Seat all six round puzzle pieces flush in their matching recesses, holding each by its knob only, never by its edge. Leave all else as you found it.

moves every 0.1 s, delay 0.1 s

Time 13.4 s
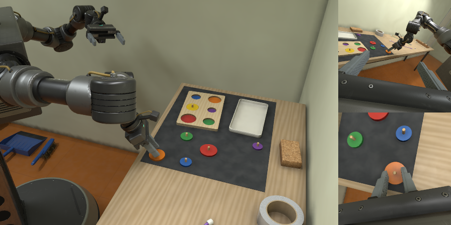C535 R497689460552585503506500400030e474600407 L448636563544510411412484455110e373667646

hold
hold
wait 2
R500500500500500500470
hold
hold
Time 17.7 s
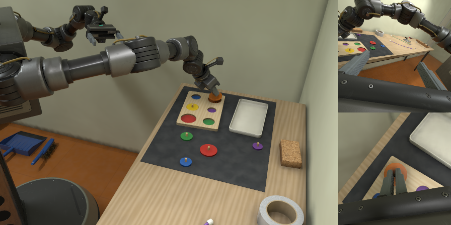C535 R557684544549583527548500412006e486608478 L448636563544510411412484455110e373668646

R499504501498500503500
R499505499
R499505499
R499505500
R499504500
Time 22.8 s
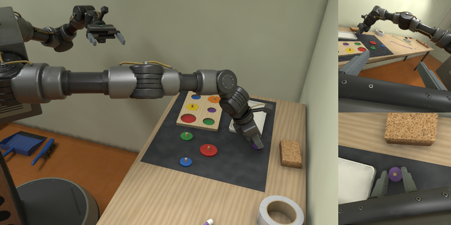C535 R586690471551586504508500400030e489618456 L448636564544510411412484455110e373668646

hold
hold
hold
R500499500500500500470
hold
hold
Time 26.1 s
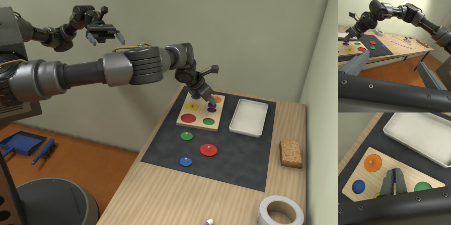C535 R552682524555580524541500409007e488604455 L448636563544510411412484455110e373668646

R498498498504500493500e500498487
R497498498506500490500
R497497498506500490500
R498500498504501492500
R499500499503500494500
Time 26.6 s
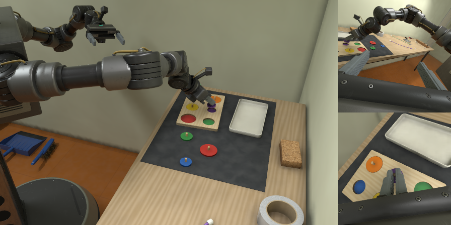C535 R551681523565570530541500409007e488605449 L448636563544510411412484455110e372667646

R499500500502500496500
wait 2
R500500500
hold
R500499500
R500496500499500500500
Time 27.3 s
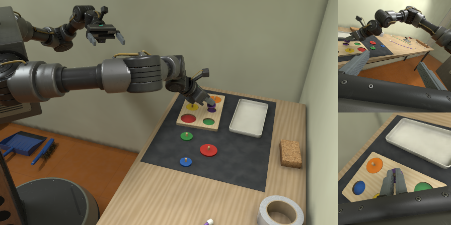C535 R550681523569566531541500409007e488606447 L448636564544510411412484455110e372667646

R500495500
hold
hold
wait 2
R502499502
R504499504
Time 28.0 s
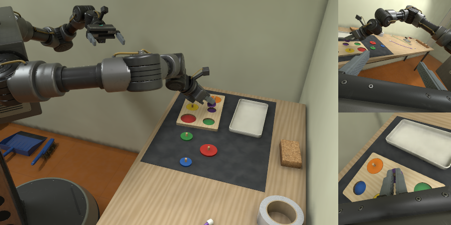C535 R550680523569566530541500409007e488606447 L448636563544510411412484455110e372667646

R504500505
R503502503
R501504501
R500506500
R499506500
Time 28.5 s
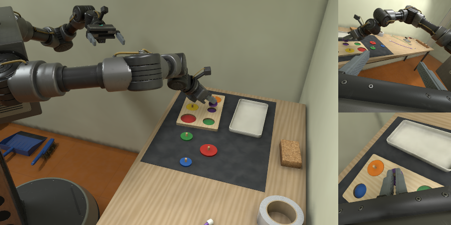C535 R552681525569566530541499409007e488606449 L448636563544510411412484455110e372667646

R499506500
R499506500
R500506500
R500506500
R500506499
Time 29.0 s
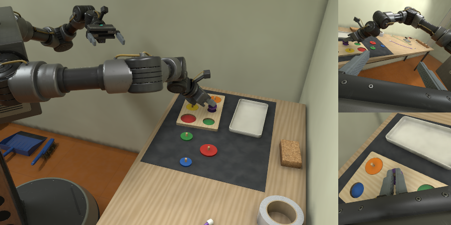C535 R552684525569566530541500409007e489608450 L448636563544510411412484455110e372667646

R499506499
R499505499
R499504500
R499503500
R499503500500500501500
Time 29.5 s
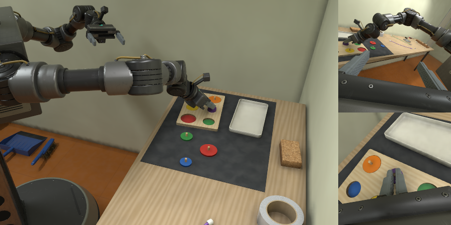C535 R552687525569566530541500409007e489610450 L448636563544510411412484455110e372667646

R499503500499500502500
R500503500498500504500
R500503500497500506500
R501503500497500506500
R501503500498500504500
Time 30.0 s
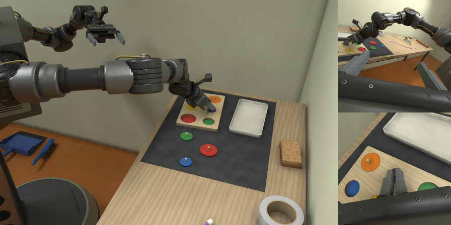C535 R552688525564571528541500409007e489610451 L448636563544510411412484455110e372667646

R500502500499500502500
hold
hold
R500501500500500500523
hold
hold
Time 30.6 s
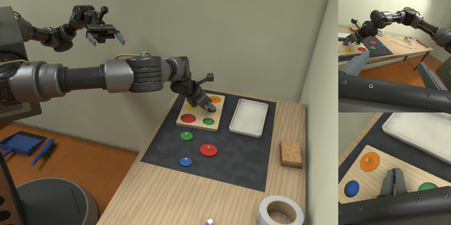C535 R552689525562573527541500409008e489610453 L448636563544510411412484455110e372667646

hold
R499497500
R499489499
R499483492500501501500
R496482478499504505500
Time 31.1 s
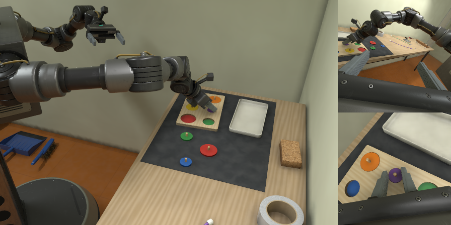C535 R552687525562573527541500409030e489609452 L448636564544510411412484455110e372667646

R492485462498506508500
R490488449497508511500e495481470
R489493441496510512500
R489496440496510512500
R488499439496510512500
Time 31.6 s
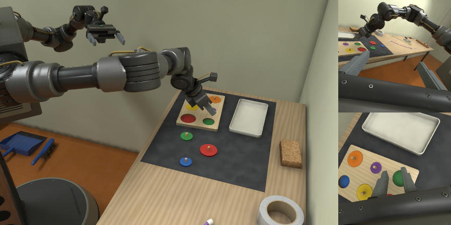C535 R547680505554582518530502405030e487601440 L448636563544510411412484455110e373668646

R488501439497510513500
R489503441497510512500
R491505448497509511500
R493507458497507509500e495498485
R496508469497505507500
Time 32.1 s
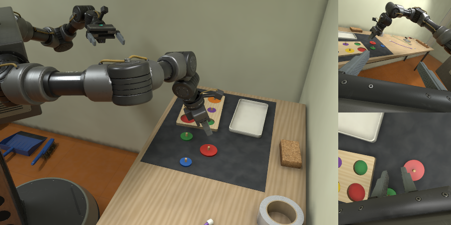C535 R541681476538592507513502401030e482600423 L448636563544510411412484455110e373668646

R498508479498503504500
R500507489499502502500
R501505495
R501503499
hold
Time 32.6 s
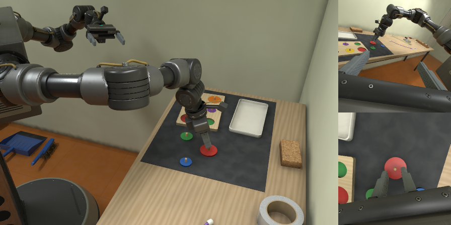C535 R540685466532595503508500400030e481600420 L448636563544510411412484455110e372668646

hold
hold
R502506500
R504513501
R504515500
R504511500
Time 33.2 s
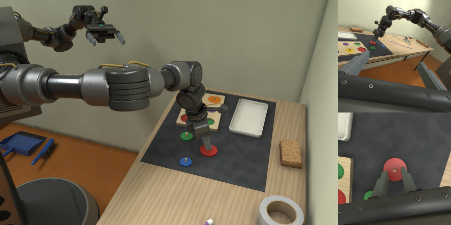C535 R540687466532595502508500400030e481602420 L448636563544510411412484455110e373668646

R502506500
hold
hold
hold
R500500500500500500470
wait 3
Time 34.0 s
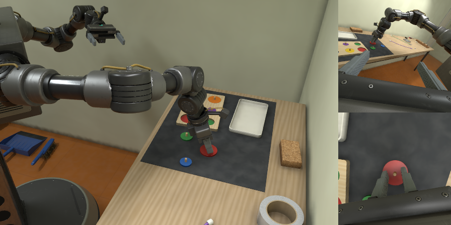C535 R542691466532595502508500400030e482603421 L448636563544510411412484455110e373668646

hold
hold
hold
hold
R500496500
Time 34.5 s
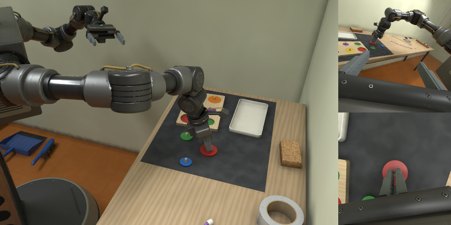C535 R542691466532595502508500400007e482603421 L448636563544510411412484455110e373668646

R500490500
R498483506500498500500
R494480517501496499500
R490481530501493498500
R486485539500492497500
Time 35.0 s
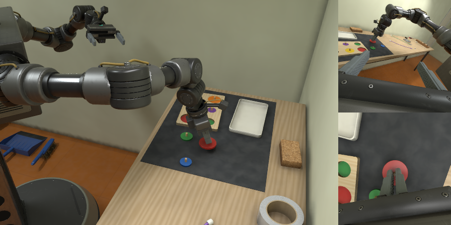C535 R540684470532594505512501401007e482601421 L448636563544510411412484455110e373668646

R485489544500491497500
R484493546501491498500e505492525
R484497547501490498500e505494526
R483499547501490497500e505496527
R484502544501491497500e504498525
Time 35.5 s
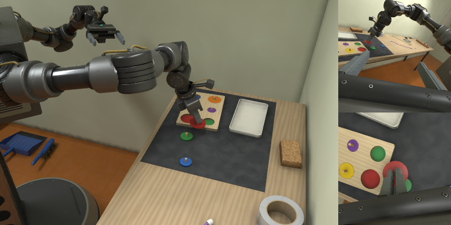C535 R533680494536593511528500404007e484597432 L448636563544510411412484455110e373667646

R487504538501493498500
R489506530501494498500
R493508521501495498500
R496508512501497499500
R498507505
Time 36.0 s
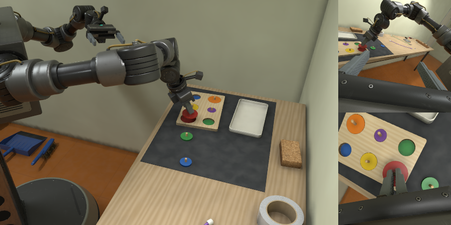C535 R528683510538591516539500408007e486597443 L448636564544510411412484455110e373667646

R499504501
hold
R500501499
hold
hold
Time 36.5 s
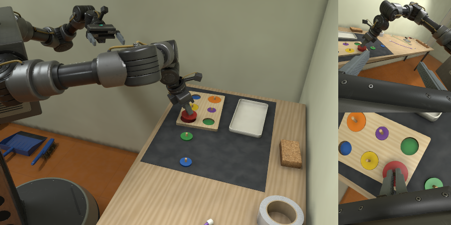C535 R528684511538591516539500408007e487599444 L448636563544510411412484455110e372667646

R500499500500500499500
R499499500502500496500
R499499500503500492500
R498500500504500490500
R498500500504500490500
R499503500503500494500
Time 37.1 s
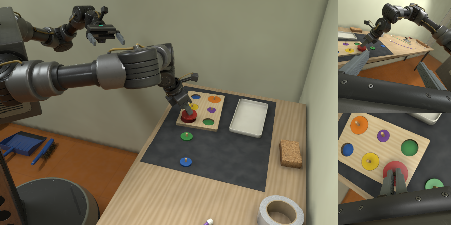C535 R527684511546586519539500408007e487600442 L448636563544510411412484455110e372667646

R500505500
R500506500
R499505500
R498505500
R498504500
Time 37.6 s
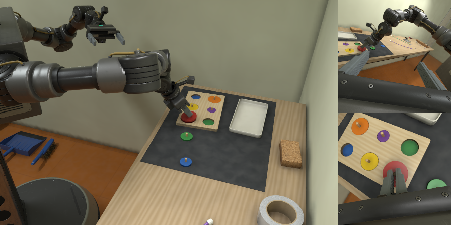C535 R527686511551583521539500408007e487602440 L448636563544510411412484455110e372667646

R499504500
R499503499500500501500
R499503499499500503500
R500503500498500505500
R501503500497500506500
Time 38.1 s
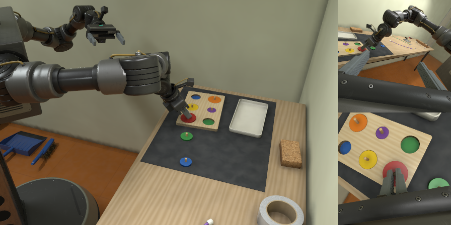C535 R526688510549584521539500408007e487603440 L448636563544510411412484455110e373667646

R501503501497500505500
R500502500498500503500
R500501500
R500501500
hold
hold
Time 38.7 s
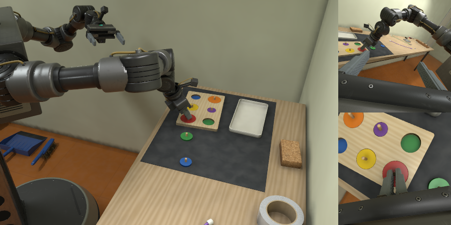C535 R527689511543588518539500408007e487603443 L448636563544510411412484455110e372667646

R500501500500500500524
hold
hold
hold
hold
hold
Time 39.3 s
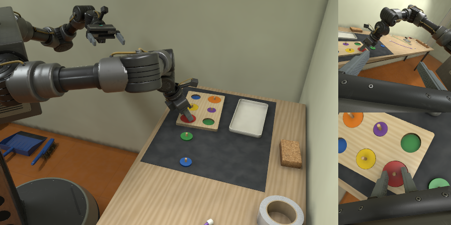C535 R527690511543588518539500408031e487603443 L448636563544510411412484455110e372668646

R500495499
R500486498
R498480487499502502500
R493481469498506506500e494484479
R491486456498509508500e492485471
R491493451497509509500
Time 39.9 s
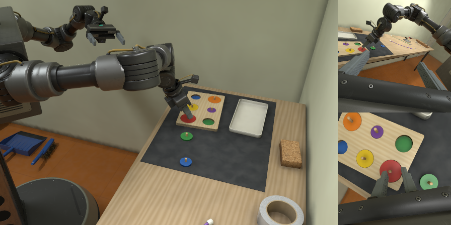C535 R525683505541590515536500407031e486598438 L448636564544509411412484455110e372667646

R492501456497508508500
R495505466497507506500
R498507479498504504500
R500507489
R501506495
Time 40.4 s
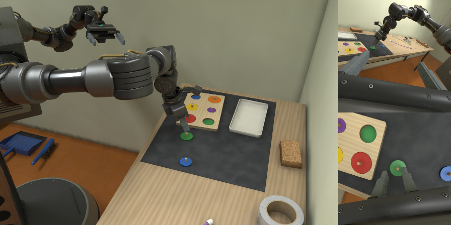C535 R522683486531595508523500403031e482597426 L448636563544510411412484455110e373668646

hold
R500501500
hold
hold
R502507501
R504514501
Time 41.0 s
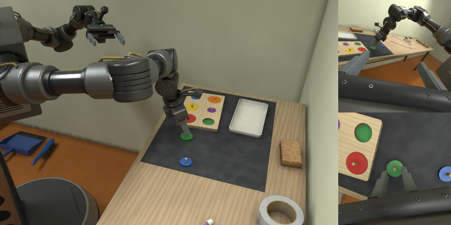C535 R522685484531595507523500403031e482598425 L448636564544510411412484455110e373668646

R504516501
R504512502
R502506501
hold
hold
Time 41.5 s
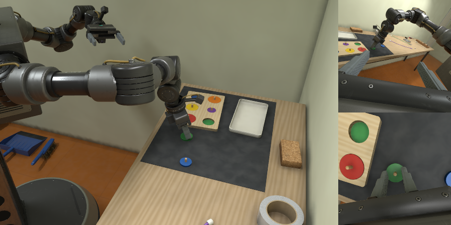C535 R523691485531595507523500403031e484602427 L448636563544510411412484455110e373668646

R500500500
hold
R500500500500500500469
hold
hold
hold
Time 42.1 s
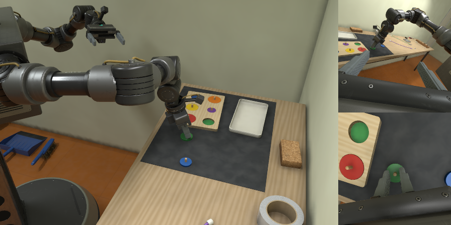C535 R524691485531595507523500403015e484602427 L448636563544510411412484455110e373668646

hold
hold
R500496500
R500488501
R506480506
R515476514501498498500
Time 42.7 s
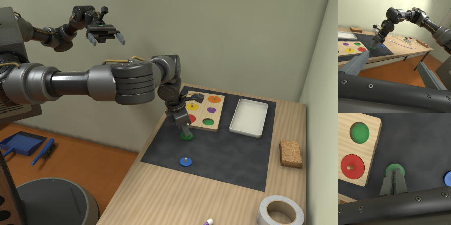C535 R524689485531595507523500403006e483601427 L448636563544510411412484455110e373668646

R526478524501497496500e503489522
R535484533501496495500e505492532
R538492535501496495500e506498536
R534500532502496495500e506505533
R527505525502497496500
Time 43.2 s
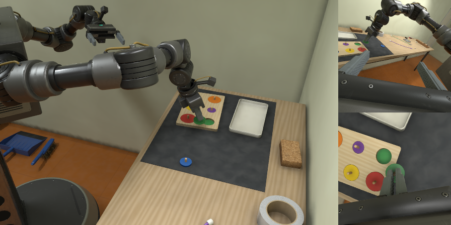C535 R538680497535593510528500404006e486597439 L448636564544510411412484455110e372667646

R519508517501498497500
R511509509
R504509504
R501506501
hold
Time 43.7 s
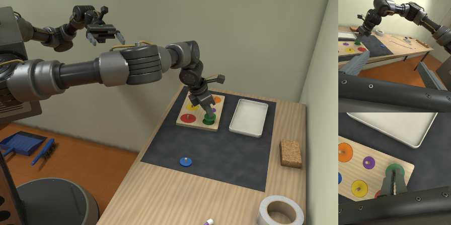C535 R547683505539591512531500405006e487600448 L448636564544510411412484455110e373667646

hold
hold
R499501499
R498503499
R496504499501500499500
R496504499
